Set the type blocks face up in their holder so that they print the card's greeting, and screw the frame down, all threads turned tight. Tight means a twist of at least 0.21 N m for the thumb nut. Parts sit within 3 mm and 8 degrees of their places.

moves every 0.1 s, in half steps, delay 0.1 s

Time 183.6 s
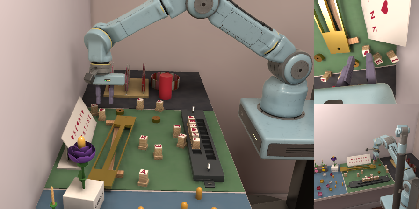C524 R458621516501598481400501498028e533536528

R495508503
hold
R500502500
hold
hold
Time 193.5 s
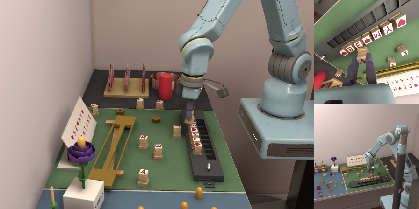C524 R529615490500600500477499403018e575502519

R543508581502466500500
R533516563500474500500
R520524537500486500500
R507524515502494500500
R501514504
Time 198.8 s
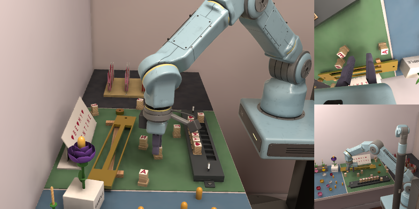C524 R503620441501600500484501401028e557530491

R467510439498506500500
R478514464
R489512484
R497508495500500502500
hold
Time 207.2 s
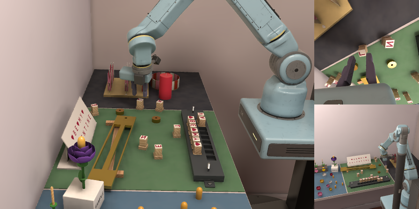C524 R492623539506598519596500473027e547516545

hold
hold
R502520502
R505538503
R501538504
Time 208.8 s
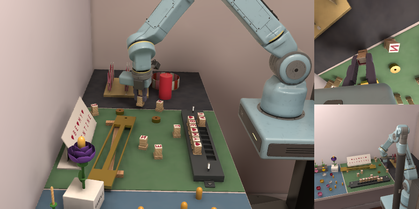C524 R492625540506598519596500471018e546517545

R533456463500566500500
R544472454500584500500
R549490449498592498500
R548498447498594498500
R549500449500594500500
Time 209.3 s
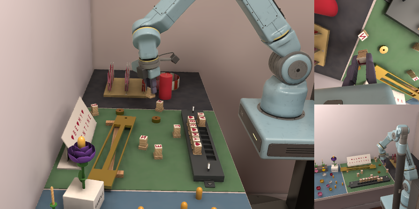C524 R502615530516598511558500419018e554511539

R549500449500592500500
R549500451498592498500
R550500453498594498500
R548500455500592500500
R550500455500594500500
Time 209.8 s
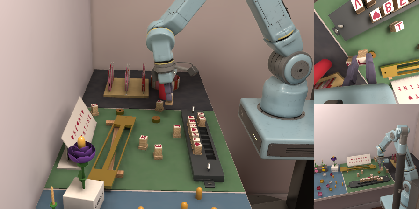C524 R516615516519598494473500404018e561506533

R550500455500594500500
R550500457498594498500
R553500459498592498500
R551504461500588500500
R548516464500566500500
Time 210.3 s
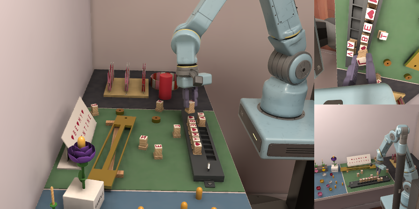C524 R530616504508598482408500462018e574500527

R539530472500540500500
R522536485500518500500
R507536496
R500526502
R500512500
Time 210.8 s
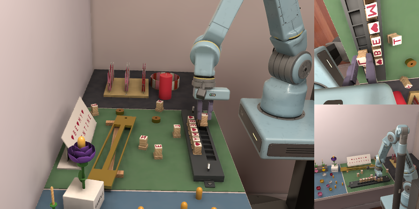C524 R538623498501598481400500496018e575501521

R502504500
hold
hold
hold
R498502498
R500506498
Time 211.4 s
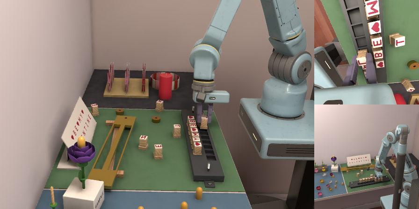C524 R538625498501598481400500496018e574502521

R500508498
R500510498
R500510498
R500510500
R500512500
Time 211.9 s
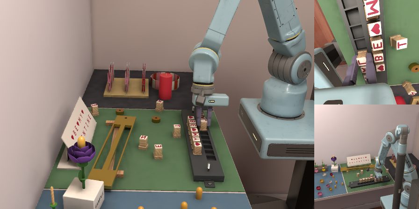C524 R538627497501598481400500496018e571503521

R500510500
hold
R500504500
hold
hold
R500500500
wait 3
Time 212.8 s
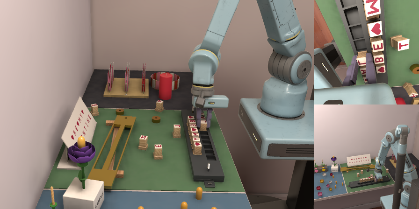C524 R538628497501598480400500496018e570504521

R500500500500500500510
R500500500500500500507
hold
hold
R500496500
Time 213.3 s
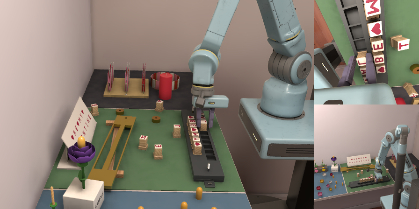C524 R538628497501598480400500496025e570504521

R500478500
R494460501
R477456507502496500503
R454464514506492499500
R427480521510490500500
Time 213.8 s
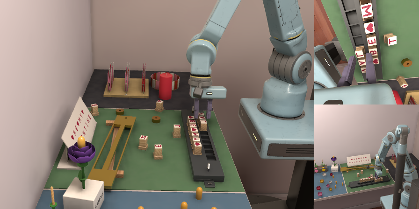C524 R534620499501598482400500493028e576501521

R406494528511486502500
R396502530511484502500
R394500530513486503500
R394500530513486503500
R392502532513484503500
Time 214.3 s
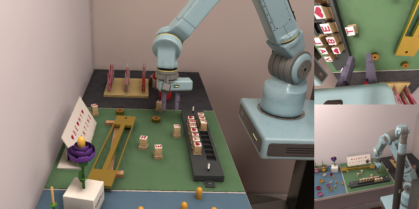C524 R508619506502600493402500480028e565508518

R392502532511484504500
R394500530511486504500
R396502530511486504500
R396502530511484504500
R394500532511484506500
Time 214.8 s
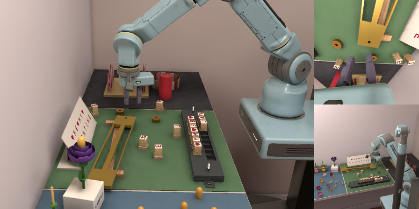C524 R478619515500600503406501466028e549521517

R394500532511484506500
R402502528509486506500
R413506526509488506500
R438512517507490505500
R463514510
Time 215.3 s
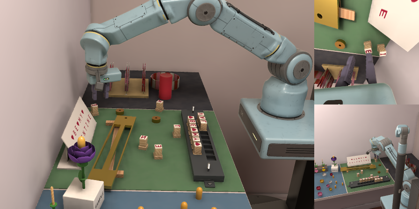C524 R452620523494599513411501454028e533539519

R482512504
R494508501500500502500
hold
hold
R502504500
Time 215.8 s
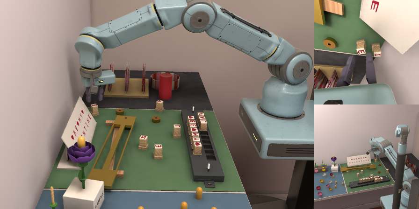C524 R449623524493599513412500452028e530545520

R500520498
R499536496
R502536498
R504524501500500500483
R502512502
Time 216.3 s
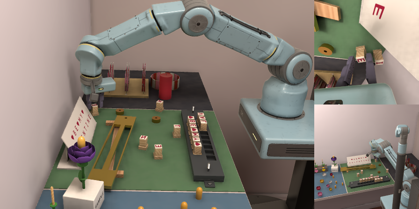C524 R449629523493599513412500453028e529547520

hold
hold
hold
hold
R500496500
R500476500500500500490
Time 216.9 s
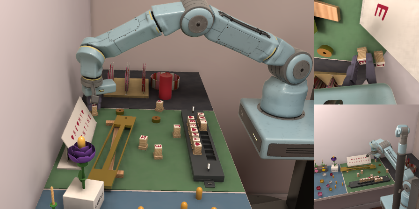C524 R449630523493599513412500453018e528548520

R504452499500496500500
R521436492500476500500
R540436484500454500500
R564456473500436500500
R583480467500426500500
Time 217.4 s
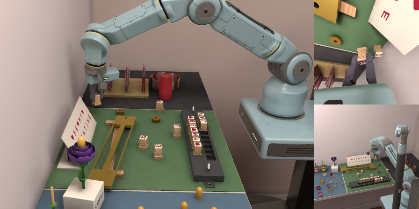C524 R454618521491599512422500437018e535536520

R600492461500418500500
R612496457500412500500
R615500456502410500500
R620502457502408500500
R616500460502410498500
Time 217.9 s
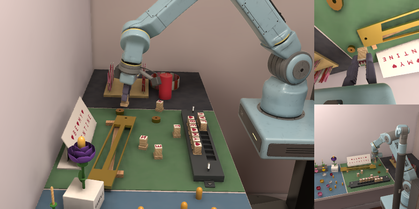C524 R482615510484599501491500400018e553514526

R615500462502412498500
R617502462500410498500
R613502463500410500500
R613502463500408500500
R613500465500410498500
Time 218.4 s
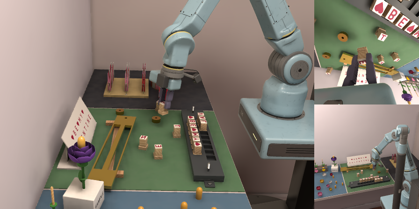C524 R514615499489599490571500430018e566503534

R604504469502414498500
R596510472502416500500
R569518480500440500500
R537526490500470498500
R516524497500488498500
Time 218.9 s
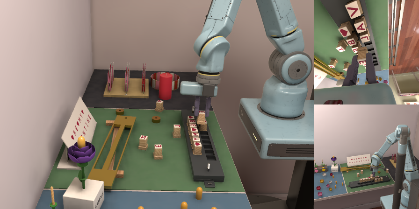C524 R541617491499599485600501499018e570500537

R504514501
R500506502
hold
hold
hold
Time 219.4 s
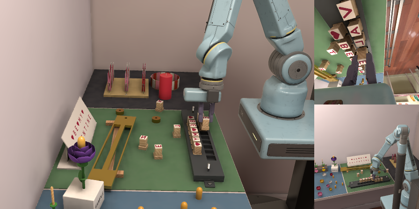C524 R543620491501599485600500504018e568502536

hold
R500502500
R500506500
R500510502
R500510502
R500512502
R498512500
